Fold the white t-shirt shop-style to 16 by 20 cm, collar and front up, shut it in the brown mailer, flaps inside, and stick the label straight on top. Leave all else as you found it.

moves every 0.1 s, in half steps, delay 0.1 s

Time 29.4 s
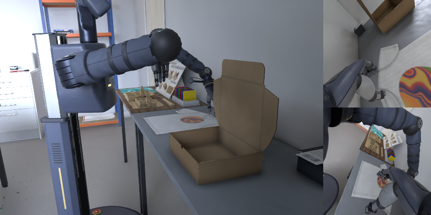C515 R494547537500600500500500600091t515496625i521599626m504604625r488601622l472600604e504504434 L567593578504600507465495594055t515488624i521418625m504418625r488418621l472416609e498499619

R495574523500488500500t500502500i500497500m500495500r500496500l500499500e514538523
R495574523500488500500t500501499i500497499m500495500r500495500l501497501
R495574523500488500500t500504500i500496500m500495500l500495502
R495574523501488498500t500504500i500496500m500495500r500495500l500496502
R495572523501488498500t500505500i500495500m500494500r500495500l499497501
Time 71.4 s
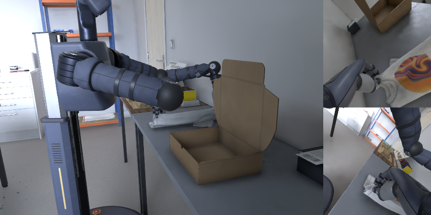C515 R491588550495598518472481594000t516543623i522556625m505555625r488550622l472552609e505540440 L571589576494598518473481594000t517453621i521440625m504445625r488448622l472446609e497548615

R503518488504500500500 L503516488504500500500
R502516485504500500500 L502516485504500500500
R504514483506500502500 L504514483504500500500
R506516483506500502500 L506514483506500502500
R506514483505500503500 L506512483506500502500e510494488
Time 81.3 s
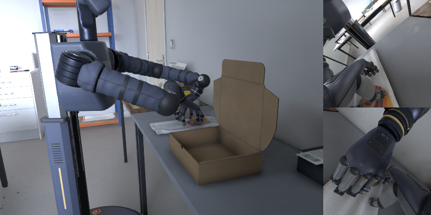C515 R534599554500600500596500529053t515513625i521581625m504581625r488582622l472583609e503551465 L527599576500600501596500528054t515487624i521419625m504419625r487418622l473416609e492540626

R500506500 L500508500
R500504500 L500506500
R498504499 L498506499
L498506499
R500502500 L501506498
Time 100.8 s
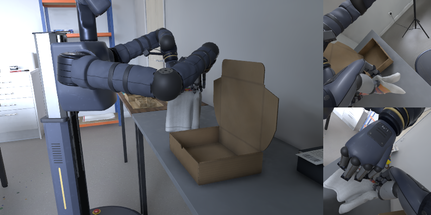C515 R536553523503598519472483595000t520550620i520563626m503552623r487551622l473553609e503529427 L511553518504598519473482595001t510457622i523444625m505440626r487446622l472446609e501490611

hold
Ri499470487
hold
L498500499
Rt501530481
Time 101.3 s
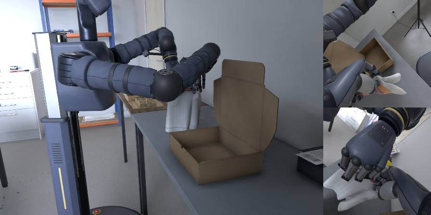C515 R536553522502598520471482594000t521550620i521563627m503550622r487551622l473553609e503529427 L511553517504598519471483594001t510457622i523444625m505440626r487446622l473447609e501490610

hold
Rt500530480m501494497r500499500
hold
Ri498468486l500499500
hold
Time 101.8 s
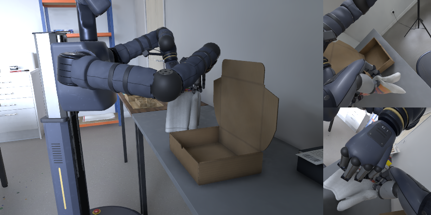C515 R536553522502598520471482594000t521551620i522564627m504548622r487550622l473553609e503529427 L511553517504598519471483594001t510457622i523444625m505440626r487446622l473447609e501490610

hold
hold
hold
hold
hold
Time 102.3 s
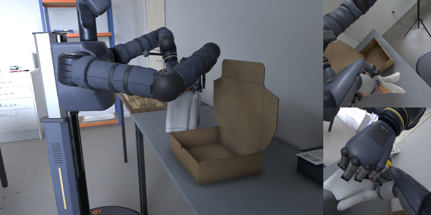C515 R536553522502598520471482594000t520551620i520564627m504548622r487550622l473552609e503529427 L511553517504598519471483594001t510457622i523444625m505440626r487446622l473447609e501490610

hold
hold
hold
hold
hold
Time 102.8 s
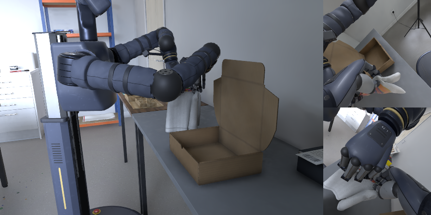C515 R536553522502598520471482594000t520551620i520564627m504548622r487550622l473552609e503529427 L511553517504598519471483594001t510457622i523444625m505440626r487446622l473447609e501490610

hold
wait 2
R503502495 L502502494
R505506489498500499500 L503504488
R506508480 L505508482
R505510477 L507508478
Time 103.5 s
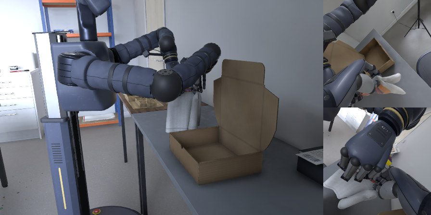C515 R536554521503598519471483594000t520551620i520564627m504548622r487550622l473552609e502530426 L512554515504598519472483594001t510457622i523444625m505440626r487446622l473447609e503491608

R506510475 L508508477
R508510477498502499500 L506510475
R508508477 L506508475500498500500
R505508477 L508506477
R506504475503500499500 L507504474500500500500
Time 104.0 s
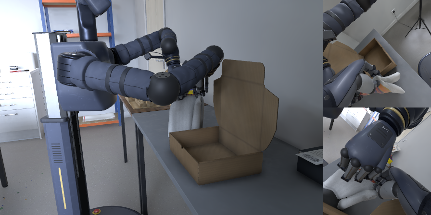C515 R538556514504598518471483594000t520551620i520564627m504548622r487550622l473552609e500531422 L514556509503598519471482594001t510457622i523444625m505440626r487446622l473447609e506491601

R507502474 L507502474
R507502474 L507500474502500501500e508492469
R509502475e492496486 L507500474
R509502475502500501500e492496486 L507500474
R507502474 L506502475501500498500
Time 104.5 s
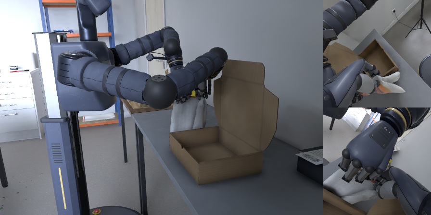C515 R540557507504598520471482594000t520551620i520564627m504548622r487550622l473552609e498532418 L516557501502598520471481594001t510457622i523444625m505440626r487446622l473447609e509491593

R507502474 L506502475
R507502474 L507502474502500501500
R506502475502500501500 L507500474502500501500
R509502475 L507500474
R509502475 L507502474503500499500
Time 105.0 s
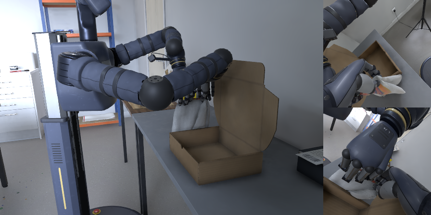C515 R542558499503598521472480594000t520551620i520564627m504548622r487550622l473552609e496533415 L518557494502598522471480594001t510457622i523444625m505440626r487446621l473447609e511491585

R506502475503498499500 L506504475
R506504475 L506506475
R509506475502500501500 L507506474502498501500
R509508475 L506506475
R507508474502500501500 L506506475503500499500
